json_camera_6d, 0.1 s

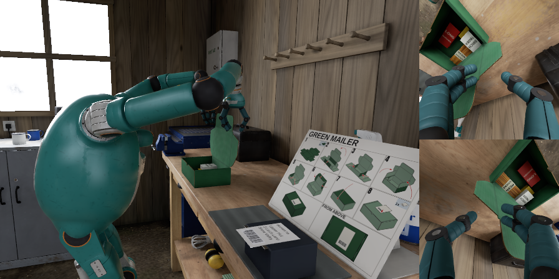R 102 -49 1100, 6 91 41, -88 -14 45, 39, tips 0 -29 145, 12 28 146, -12 28 146. L 8 -96 1380, 22 97 -4, 44 -6 89, 39, tips 0 29 145, 12 -28 146, -12 -28 147. Base. Camera 375, 1 -99 -16
{"right": {"position": [0.102, -0.049, 1.100], "rotation": [-0.470, 0.390, -0.792, -0.880, -0.143, 0.452], "gripper": 0.039, "thumb": [0.000, -0.029, 0.145], "index": [0.012, 0.028, 0.146], "middle": [-0.012, 0.028, 0.146]}, "left": {"position": [0.008, -0.096, 1.380], "rotation": [-0.868, 0.215, 0.447, 0.444, -0.062, 0.894], "gripper": 0.039, "thumb": [0.000, 0.029, 0.145], "index": [0.012, -0.028, 0.146], "middle": [-0.012, -0.028, 0.147]}, "base": [0.000, 0.000, 0.000]}

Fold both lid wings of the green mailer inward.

{"right": {"position": [0.108, -0.049, 1.098], "rotation": [-0.453, 0.403, -0.795, -0.891, -0.167, 0.423], "gripper": 0.040, "thumb": [0.000, -0.029, 0.145], "index": [0.012, 0.027, 0.146], "middle": [-0.012, 0.028, 0.146]}, "left": {"position": [0.008, -0.096, 1.380], "rotation": [-0.869, 0.215, 0.447, 0.444, -0.062, 0.894], "gripper": 0.040, "thumb": [0.000, 0.029, 0.145], "index": [0.012, -0.027, 0.146], "middle": [-0.012, -0.028, 0.147]}, "base": [0.000, 0.000, 0.000]}
